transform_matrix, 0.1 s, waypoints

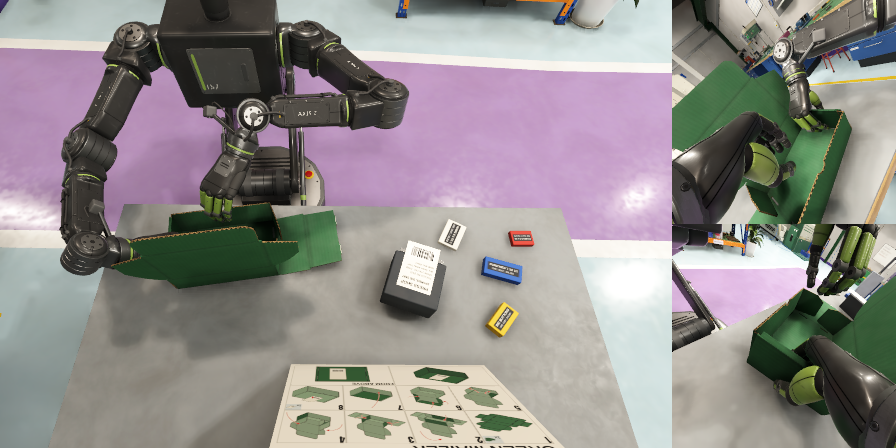R 544 -112 821, -21 0 -98, -26 97 5, 3, tips 16 38 124, 20 57 125, 4 55 124, -12 53 121, -27 54 110. L 490 15 931, 23 -13 -96, -80 53 -26, 21, tips 15 -29 124, 21 -65 125, 4 -65 125, -13 -65 122, -27 -68 110. Base. Camera 922 244 1657, -46 3 -89, 5 100 2
right matrix: -0.945 -0.256 -0.205 0.544 -0.261 0.965 -0.005 -0.112 0.199 0.049 -0.979 0.821; gripper: 0.003; thumb: 0.016 0.038 0.124; index: 0.020 0.057 0.125; middle: 0.004 0.055 0.124; ring: -0.012 0.053 0.121; little: -0.027 0.054 0.110
left matrix: -0.550 -0.803 0.229 0.490 -0.835 0.534 -0.133 0.015 -0.015 -0.264 -0.964 0.931; gripper: 0.021; thumb: 0.015 -0.029 0.124; index: 0.021 -0.065 0.125; middle: 0.004 -0.065 0.125; ring: -0.013 -0.065 0.122; little: -0.027 -0.068 0.110
base: 0.000 0.000 0.000

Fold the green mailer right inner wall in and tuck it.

right matrix: -0.947 -0.256 -0.194 0.545 -0.260 0.966 -0.005 -0.111 0.189 0.046 -0.981 0.821; gripper: 0.000; thumb: 0.017 0.063 0.113; index: 0.020 0.043 0.120; middle: 0.004 0.048 0.120; ring: -0.012 0.050 0.120; little: -0.028 0.054 0.110
left matrix: -0.420 -0.863 0.282 0.483 -0.908 0.402 -0.120 -0.016 -0.010 -0.306 -0.952 0.925; little: -0.027 -0.067 0.110
